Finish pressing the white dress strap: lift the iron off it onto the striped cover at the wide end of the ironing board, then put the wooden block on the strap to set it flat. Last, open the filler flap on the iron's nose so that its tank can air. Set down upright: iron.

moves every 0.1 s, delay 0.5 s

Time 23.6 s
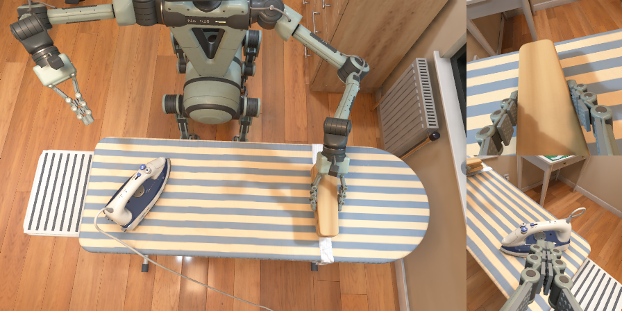C570 R407704351544557431416500446000e344724449 L575757304498565424400500502064e608753421

hold
L500501500500500500528
hold
hold
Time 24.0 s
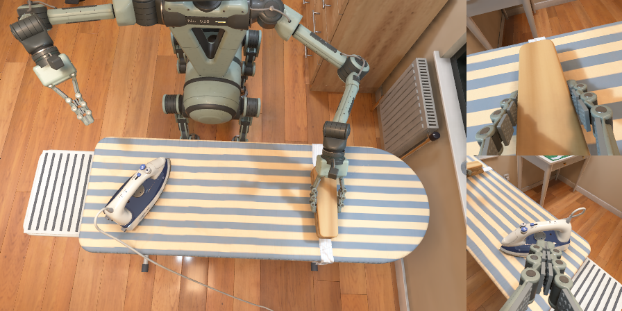C570 R407704351544557431416500446000e344724449 L575761304498564424400500502064e608755422

hold
hold
hold
hold
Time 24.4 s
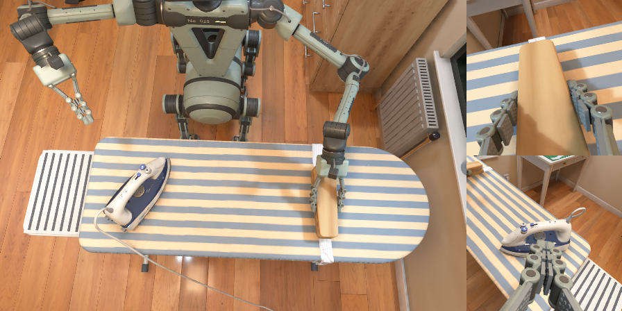C570 R407704351544557431416500446000e344724449 L575761304498564423400500502064e608755422

hold
L500496502
L500488506
L500478511
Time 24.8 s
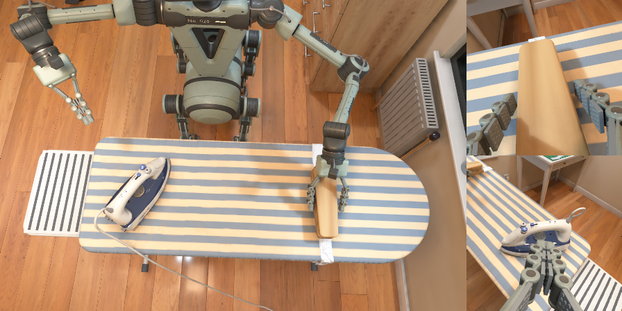C570 R406704351544557431416500446000e344724449 L575761304498564424400500502089e608755422

L499470515
L492466519500501500500
L481466523499502500500
L468473524499504500500
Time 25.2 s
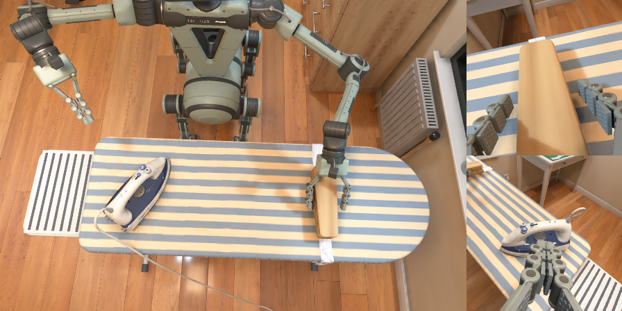C570 R407704351544557431416500446000e344724449 L575760305498564424400500502092e609755423

L457485522499506501500
L451493520498508501500
L449496519498508501500e496500493
L449497519498507501500
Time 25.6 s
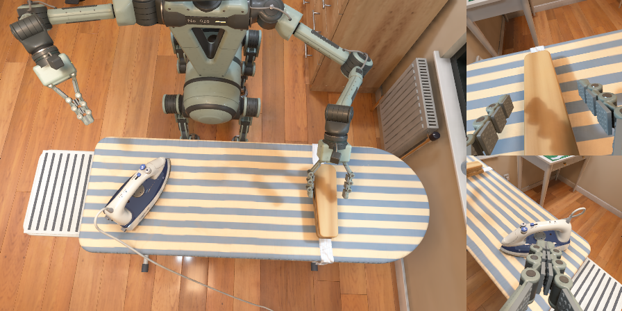C570 R407704351544557431416500446000e344724449 L573747312497564423400500503092e610751424

L449497519498508501500
L449498518499508501500
L449497518498508501500
R503502496 L448497517498508501500
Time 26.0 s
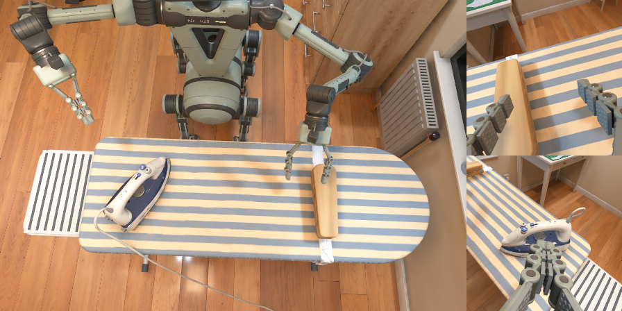C570 R407704351544557431416500446000e344724449 L554740322490562422401500513092e609749422

R508506489 L448498516498507501500
R513511482 L448500515498507501500
R516514477 L448499515498508501500
R517514475 L448500515499508501500
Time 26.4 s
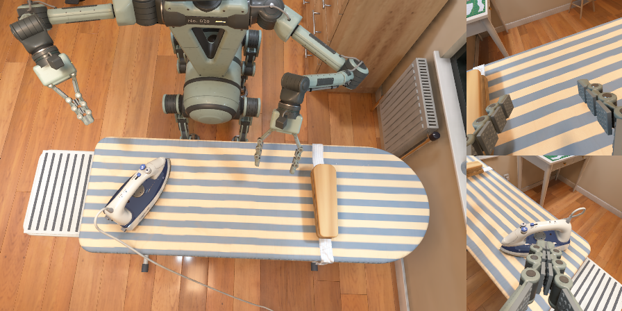C570 R407704351544557431416500446000e344724449 L531739331480559422403499524092e605750416

R518514474 L448501514498508501500
R518514474500499500500 L448501512498507501500
R518515475 L448501512498507501500
R517515475 L448501511498508501500
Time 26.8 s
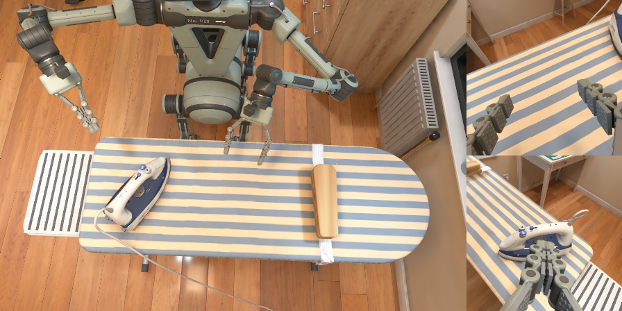C570 R411708346544557431416500446000e345723445 L508738338471556422406499534092e595751405

R518514475 L450502509498507501500e467498483
R517513476 L456503508498506501500
R515512479e509500485 L462502507498506501500
R512509484e507498489 L469501505499505501500
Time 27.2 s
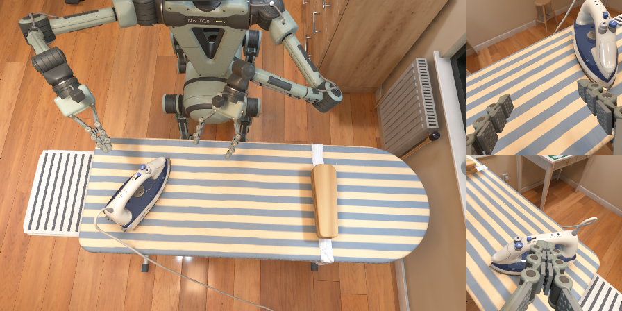C570 R419714334545558432416500445000e349723436 L485739344462554425410499544092e581752394

R509507488e506499491 L475501505499504500500
R505505492 L484501503
R502502496
L499500501500501501500
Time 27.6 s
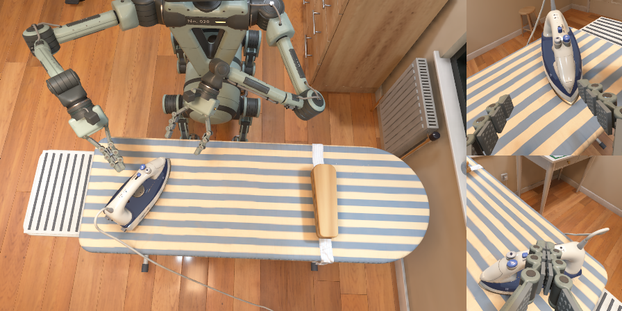C570 R426720323545558432416500445000e354724427 L464739348455551427415500553092e566751386

hold
L500500500
R500505500 L500502499501500499460
R500513500 L499505497503500498460
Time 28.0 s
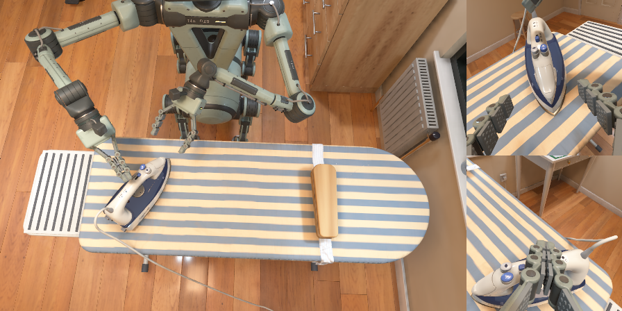C570 R430723318545558432416500445000e357723423 L454740350452550428417501556092e558751384

R499518499 L497508496505500497460
R499519499 L496510494506500496500
R500517500500499500500 L496511494506500495460
R500514500 L496512494506500495460
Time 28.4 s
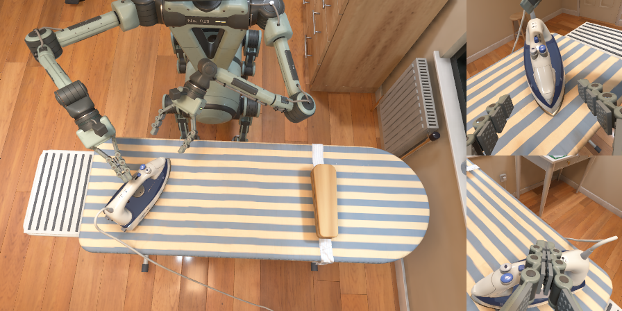C570 R430723318545557431416500445000e357723423 L454740350451550429418500557092e558751384

R499511500 L496512494506500496466
R500509500 L496512494505500497500
R500510499 L495511493503500498500
L495510493502500499500
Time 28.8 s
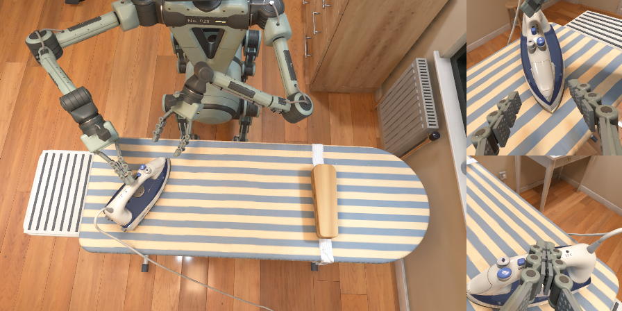C570 R430731318545558432416500445000e356726424 L453744348453558433418500557064e556751383

L496507493
L497505495
L498503497
hold
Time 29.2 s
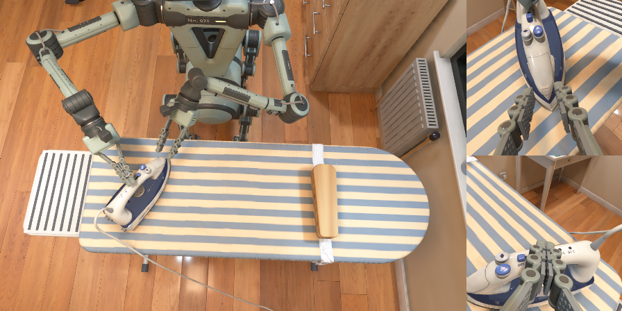C570 R429734318545556431417500445000e355728425 L451749345457566438418500557024e552750382

L500501498
hold
hold
hold
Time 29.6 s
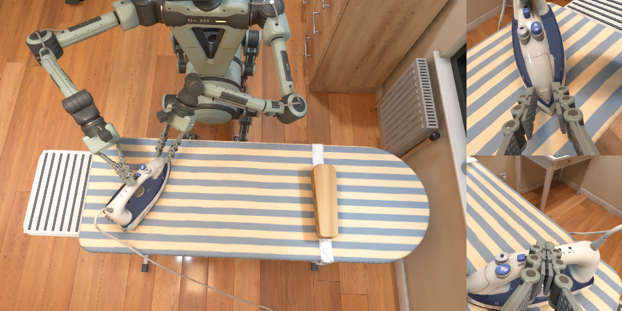C570 R429734318546556431417500445000e354728425 L449752343457567439418500557023e551751382

hold
hold
hold
L500501498500500500477
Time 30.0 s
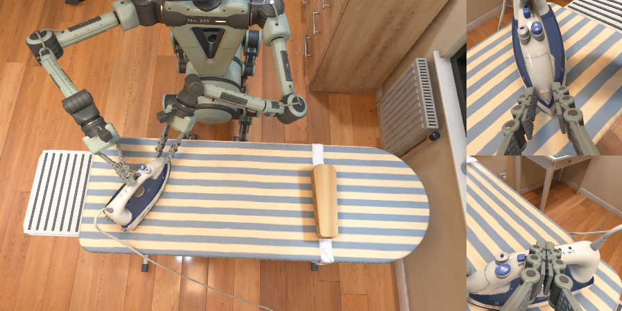C570 R429734318546556431417500445000e354728425 L449752343457567439418500557023e551751382

hold
hold
hold
hold
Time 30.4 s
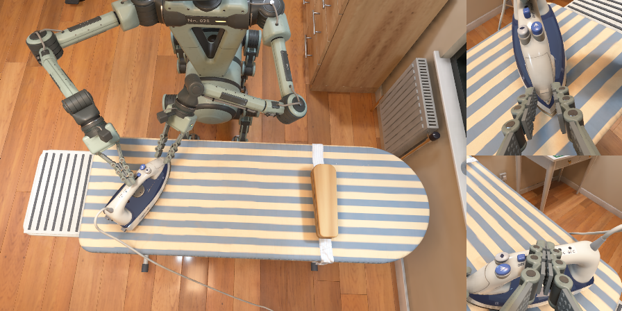C570 R429734318546556431417500445000e354728425 L449752343457567439418500557023e551751382

hold
L500502498502499499500
L501500500503500497500
L501498501504500496500
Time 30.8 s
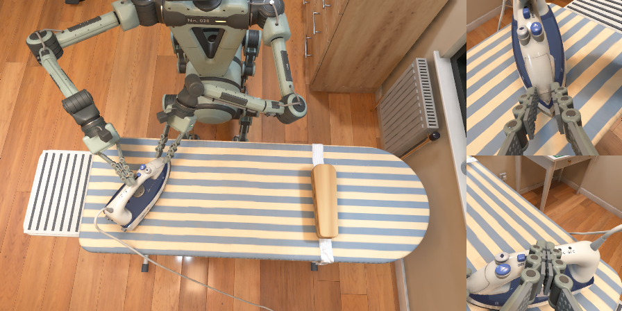C570 R429734318546556431417500445000e354728425 L449752343457566439418500557019e551751382

L503495502506500496500
L504493503507500496500
L504490505507500495500
L502490504507500495500
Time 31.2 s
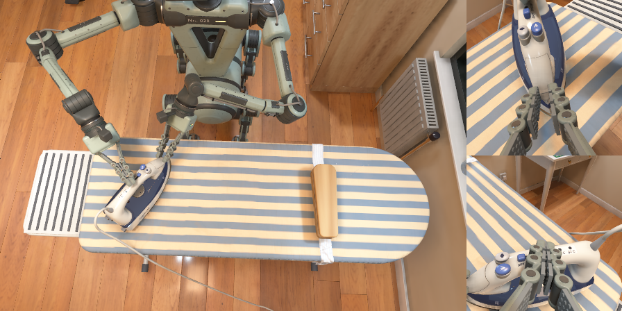C570 R429734318546556431417500445000e354728425 L449751343458568440418500557013e550751382

L501493502507500495500
L500493502507500495500
L500492501507500495500
Re501502498 L500493501507500495500e492478499
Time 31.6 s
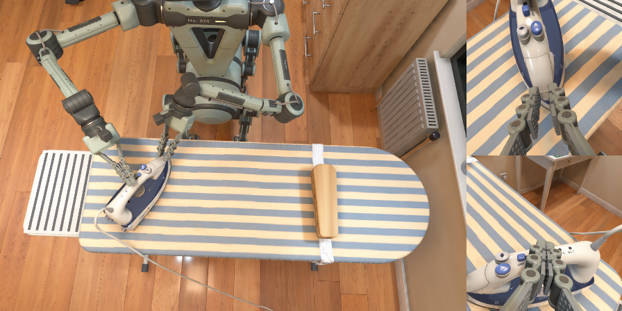C570 R430734318546556431417500445000e354728425 L450749344462576447418500557013e547747381

L500493500507500495500e493477500
Re500497500 L500494500505500497500e495483501
L500497500502500499500
hold
